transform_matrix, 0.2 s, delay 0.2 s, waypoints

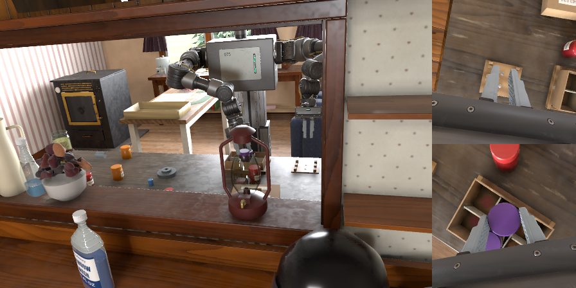R 519 59 96, 31 26 -92, 65 -76 0, 48. L 526 345 171, 43 -3 -90, -7 -100 0, 16. Camera 2031 355 753, -89 -25 -37, -23 97 -10
right matrix: 0.694 0.652 0.307 0.519 0.597 -0.759 0.261 0.059 0.403 0.002 -0.915 0.096; gripper: 0.048
left matrix: 0.899 -0.065 0.434 0.526 -0.059 -0.998 -0.028 0.345 0.435 0.000 -0.901 0.171; gripper: 0.016

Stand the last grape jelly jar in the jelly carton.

right matrix: 0.697 0.651 0.300 0.520 0.595 -0.759 0.264 0.059 0.400 -0.005 -0.917 0.070; gripper: 0.036
left matrix: 0.899 -0.066 0.434 0.526 -0.059 -0.998 -0.028 0.344 0.435 -0.001 -0.901 0.171
